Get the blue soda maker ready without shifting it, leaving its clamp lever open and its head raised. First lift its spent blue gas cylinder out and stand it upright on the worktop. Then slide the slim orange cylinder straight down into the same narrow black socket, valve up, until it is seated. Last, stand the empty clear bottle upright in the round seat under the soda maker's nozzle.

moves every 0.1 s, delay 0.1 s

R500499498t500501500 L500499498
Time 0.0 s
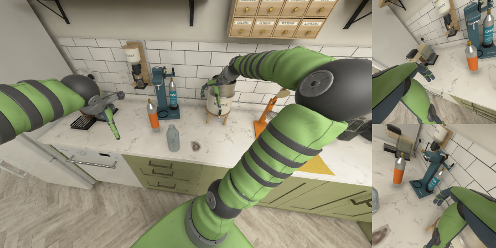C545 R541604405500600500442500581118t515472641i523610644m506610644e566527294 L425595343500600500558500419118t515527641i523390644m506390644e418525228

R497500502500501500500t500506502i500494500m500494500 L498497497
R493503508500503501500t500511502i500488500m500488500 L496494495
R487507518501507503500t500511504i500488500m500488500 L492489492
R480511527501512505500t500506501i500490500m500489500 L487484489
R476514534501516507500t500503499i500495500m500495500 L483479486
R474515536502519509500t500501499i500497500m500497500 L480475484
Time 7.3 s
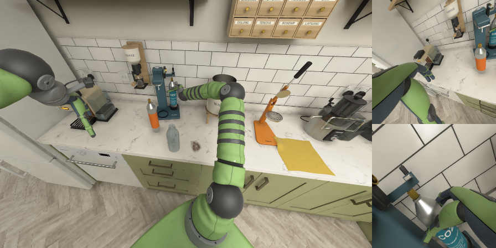C545 R475630484427541555559497581064t515504647i523581644m506584644e553570363 L413580333500600500558500419118t515527641i523390644m506390644e415524216

R497486491505500498500
R496481491505500498500
R498477493
R499476495
R500476497
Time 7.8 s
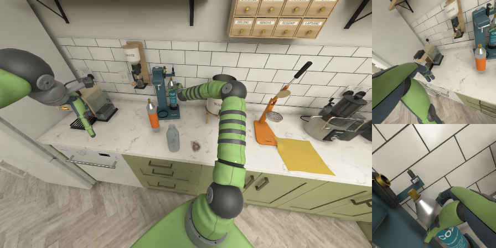C545 R474625482428540557559492580063t514504647i522581644m506584644e553567362 L413579333500600500558500419118t515527641i523390644m506390644e415524215

R500478498
R500483498501500500500
hold
hold
hold
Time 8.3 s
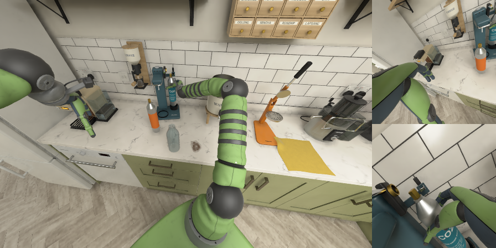C545 R474620482428539557559492580063t514504647i522581644m506584644e553564359 L413580333500600500558500419118t515527641i523390644m506390644e415524215

R501497491t504524502m500486497
R503496483500501500500
R504496473498501501500e509487489
R506495465496502501500e510482484
R507495460495502502500e511478480
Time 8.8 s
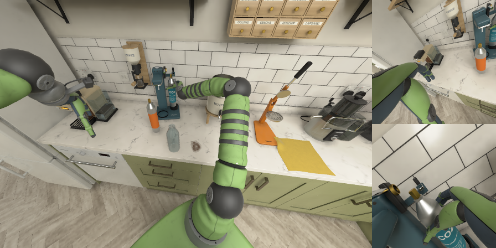C545 R475620477428539557560493580062t515505647i522581644m505584644e554562358 L413580333500600500558500419118t515527641i523390644m506390644e415524215

R507496455495502502500
R507496448496503501500
R506496441498503500500
R504496433499504500500
R501497428500504500500
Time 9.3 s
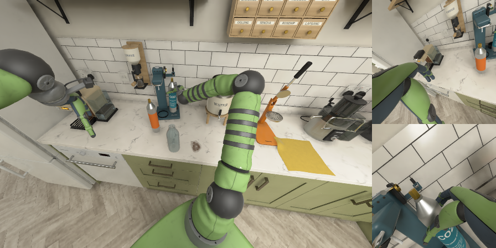C545 R477619458429541558563499578062t515505647i522581644m505584644e558552348 L413580333500600500558500419118t515527641i523390644m506390644e415524215

R496498425500504500500
R491499424500505499500
R486499425500505499500
R482500426500505499500
R477502428500505500500
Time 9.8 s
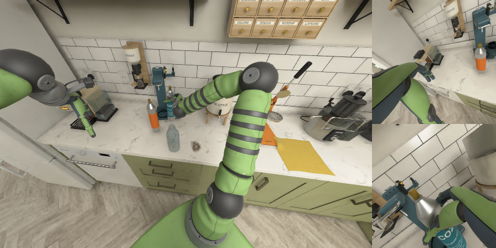C545 R474620427434540563569499573062t515505647i522581644m505584644e556540335 L413580333500600500558500419118t515527641i523390644m506390644e415524216

R471503429500506500500e482498503
R464505433500506500500t503523501i499479496
R457505437500506499500
R450506443500506499500
R444507450500506499500
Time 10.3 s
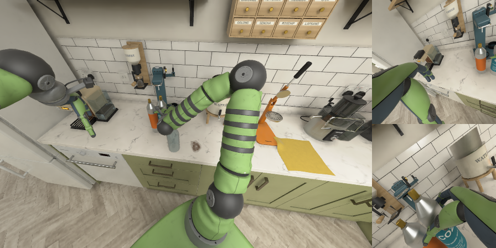C545 R459622402439540569575499566064t514503646i523581644m505584644e545542340 L413580333500600500558500419118t515527641i523390644m506390644e415524216

R438508460500506499500
R435509471500506499500e432534532
R435510484500505499500
R438511496500504498500
R445511505500503498500
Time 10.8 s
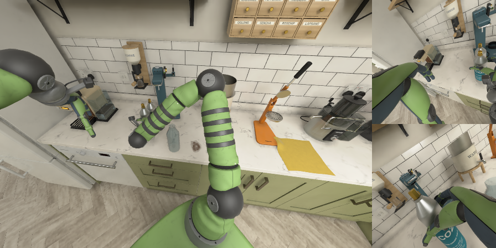C545 R437626393445541573579499561064t514503646i523581644m505584644e525552351 L413580333500600500558500419118t515527641i523390644m506390644e415524216

R454511510500503498500t503523502m500487498
R467512510
R478513508500501499500
R489513504
R495511501
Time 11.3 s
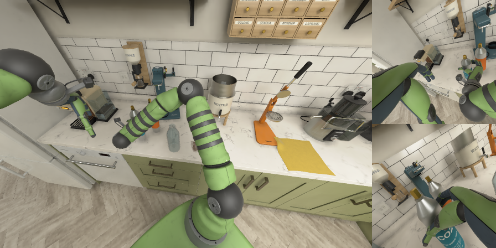C545 R421633397449543574582497558064t514503646i523580644m505583645e507563356 L413580333500600500558500419118t515527641i523390644m506390644e415524216

R499507499
hold
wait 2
R501497499500500500500
hold
hold
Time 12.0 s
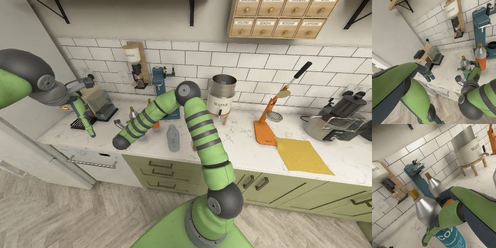C545 R421634397448542574581497558064t516503646i523580644m506583645e506564356 L413580333500600500558500419118t515527641i523390644m506390644e415524216

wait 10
R501500499500499500500t501512502i499489499m500493499
R501502499500498500500t500501500i500499500m500499500
Rt500499500i500501500m500501500
Rt500499500i500502500m500502500
Rt500499500i500502500m500502500
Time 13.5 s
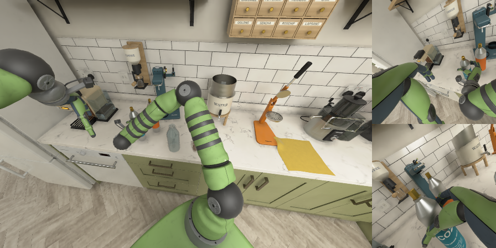C545 R420634397447542574581497559068t515500646i523582645m505585645e506564356 L413580333500600500558500419118t515527641i523390644m506390644e415524216

Rt500498500i500502500m500502500
Rt500492498i500509499m500507499
R502499498t500487497i500510499m500508499
R506499494t500491497m501506499
R511499488m501502499
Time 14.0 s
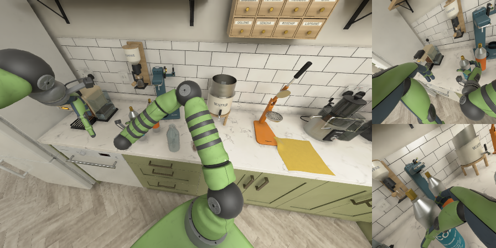C545 R421635397447542574580497559084t515492644i523591644m505592645e506564357 L413580333500600500558500419118t515527641i523390644m506390644e415524216

R519499481499501501500
R525499476499502502500
R531496479499502503500
R535492486500502503500
R542486498e536480494
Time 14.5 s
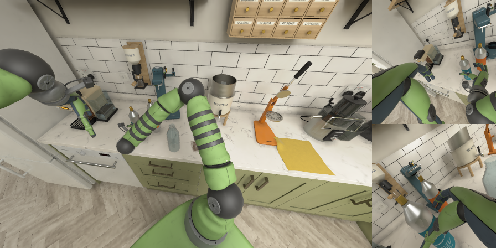C545 R428635391447542574581499558091t515488643i523594644m506594644e509561355 L413580333500600500558500419118t515527641i523390644m506390644e415524216

R548480508e548474490
R554476518500500500500e558470485
R556476524e561468479
R552480525500499500500e555472478
R545487524
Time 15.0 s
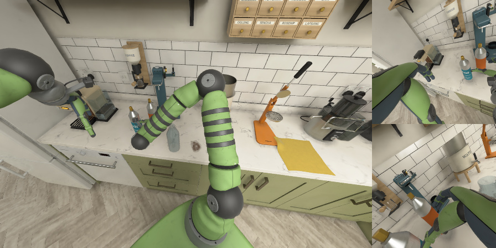C545 R449627395447541574581501558091t515488643i523594644m506594644e532548348 L413579333500600500558500419118t515527641i523390644m506390644e415524216

R531495520
R519501516
R508503510
hold
hold
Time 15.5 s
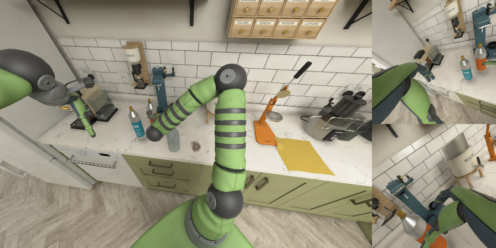C545 R459626402446541574581501558091t515488643i523594644m506594644e540546345 L413580334500600500558500419118t515527641i523390644m506390644e415524216

hold
hold
R496502502
R492506507
R484510514
R479514520
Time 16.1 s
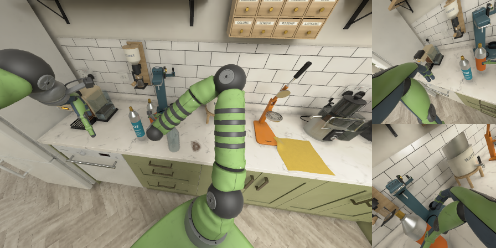C545 R458627403446541574581501558091t515488643i523594644m506594644e539547347 L413580333500600500558500419118t515527641i523390644m506390644e415524216

R475515524
R474516525
R475513523501500500500
R479510520e484521517
R482506516
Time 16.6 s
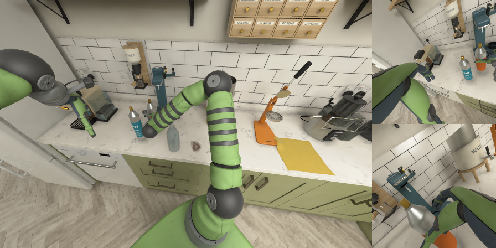C545 R448633413447541574581500558091t515488643i523594644m506594644e530557356 L413580333500600500558500419118t515527641i523390644m506390644e415524216

R487504513
R491502508
hold
hold
hold
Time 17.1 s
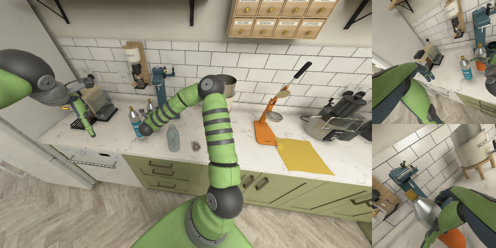C545 R443635418447541574581500558091t515488643i523594644m506594644e528560358 L413580333500600500558500419118t515527641i523390644m506390644e415524216

hold
R500499500t500506501i500495500m500495500
R499499501
Ri500495500m500495500
Rt500505501i500495500m500495500
R500499500t500505501i500495500m500495500
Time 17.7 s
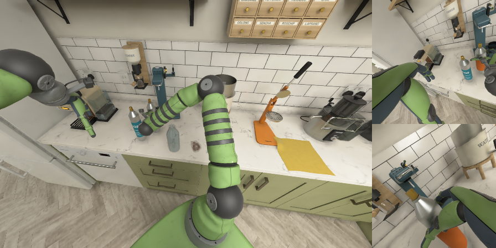C545 R443635418447541574581500558079t515494644i523588644m506588644e528560358 L413580333500600500558500419118t515527641i523390644m506390644e415524216

Rt500505501i500495500m500495500
Rt499500500i500495500m500495500
Rt500499500i500495500m500501500
Ri500495500m500501500
Rt500501500i500500501m500499500
Rt500512503i500494499m500495499
Rt500524504i499487497m500491498
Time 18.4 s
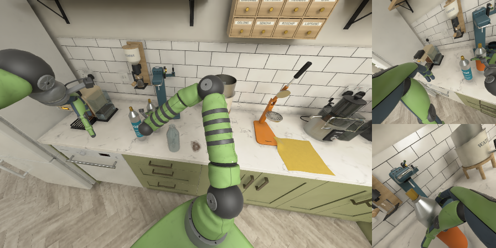C545 R443635419447541574581500558072t515496644i523581644m506584644e528560358 L413580333500600500558500419118t515527641i523390644m506390644e415524216

Rt501532504i498481495m500489497
Rt501528503m500489498
R501499499t501528502i498479495m500486497
R501498499
R501493499
R502487500
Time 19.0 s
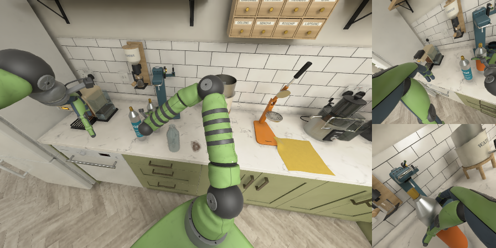C545 R443635419447541574581500558064t514503646i523580644m506584644e528560358 L413580333500600500558500419118t515527641i523390644m506390644e415524216

R508482502500499500500
R516477505501498500500t504526502
R528476510501497500500
R540476515501495499500
R550477522500494499500e548476476
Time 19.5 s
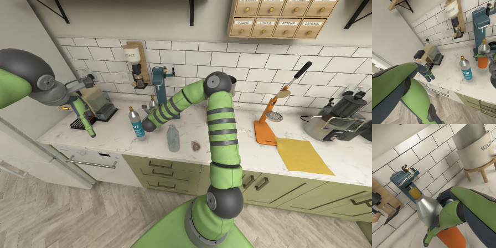C545 R450628421444541573580500561064t513503646i522580644m506584644e536554353 L413580333500600500558500419118t515527641i523390644m506390644e415524215

R556478529500493499500e550477473
R556481536500492500500e546481473
R553484543500491500500
R546486550500491499500t505525502m500486497
R538487556501491499500
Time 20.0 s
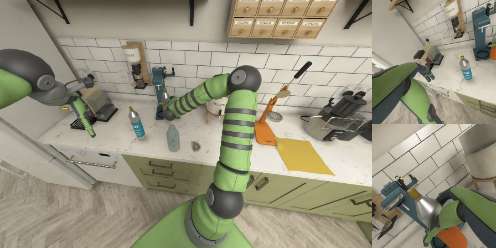C545 R470622436437541566572501569064t513503646i522580644m506584644e553546343 L413580333500600500558500419118t515527641i523390644m506390644e415524216

R528488562502491499500
R519490565503492498500
R510492564504493498500
R502493561505493497500
R495494553505494498500
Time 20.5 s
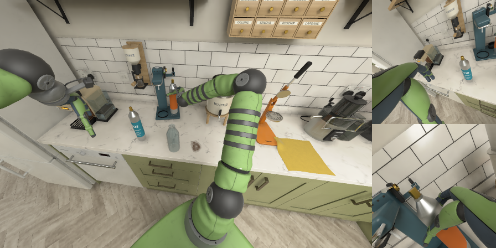C545 R478620461430540559564497577064t514503646i522580644m506584644e558552349 L413580333500600500558500419118t515527641i523390644m506390644e415524216

R491495546504495498500
R489495539503497498500e491527525
R489495533503498499500e490524522
R491495527502499499500
R494496520
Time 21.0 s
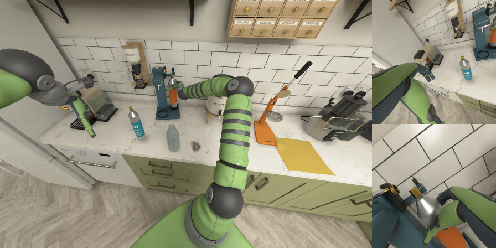C545 R475620477428540557559493580064t514503646i522580644m506583644e556561356 L413580333500600500558500419118t515527641i523390644m506390644e415524215

R496496511
R498496504
hold
hold
hold
R501496498501500499500
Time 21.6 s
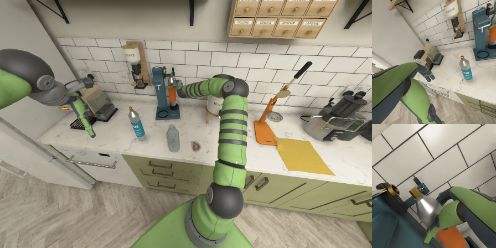C545 R474620481428540557559492580064t514503646i522580644m505583644e553564359 L413580333500600500558500419118t515527641i523390644m506390644e415524215

R503497498502500499500
R504497498
R505498498502500500500
R504499497502500500500
R502500497
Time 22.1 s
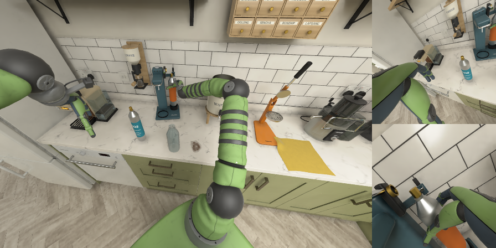C545 R475620481428539558559491580064t515503646i522580644m505583644e555565359 L413580333500600500558500419118t515527641i523390644m506390644e415524215

R501502497t503524502
R501503498
R501504498
R501504498
R500503498
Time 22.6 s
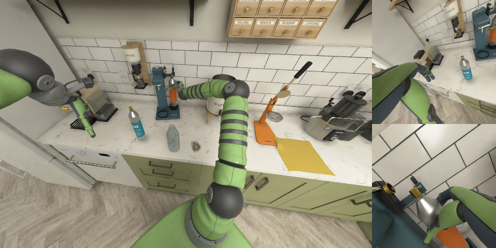C545 R476622481428538558559490580064t514502646i522580644m505583644e555566360 L413580333500600500558500419118t515527641i523390644m506390644e415524215

R500503497
R500503497
R500504497
R500504499
R500503500500500499500
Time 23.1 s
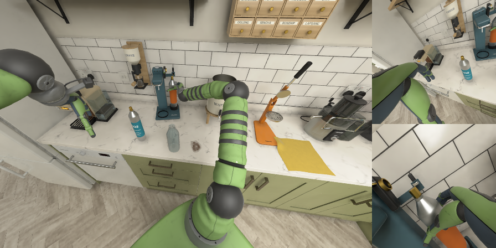C545 R476625481428538558559490580064t514502646i522580644m505583644e555568361 L413580333500600500558500419118t515527641i523390644m506390644e415524215

R499501501499500499500
R499500502498500498500
R498500502
R498501502498500498500
R499501502498500499500
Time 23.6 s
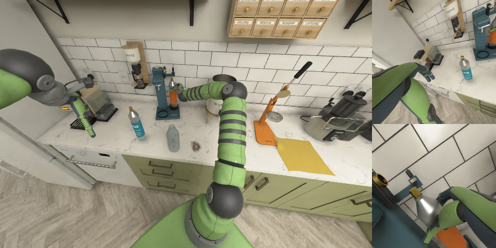C545 R475628482428540557559492580064t514502646i522580644m505583644e554569362 L413580333500600500558500419118t515527641i523390644m506390644e415524215

R499501502498500499500
R499500501498500499500
R499500500t502523502i499479496m500487498
R500499499
R501499499
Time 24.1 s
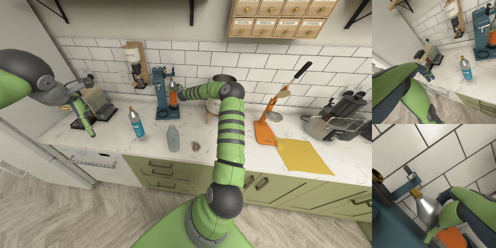C545 R475630484429543556559494581064t514502646i522580644m505583645e552569363 L413580333500600500558500419118t515527641i523390644m506390644e415524215

R501499498
R501500498
R501501498
R500496498
hold
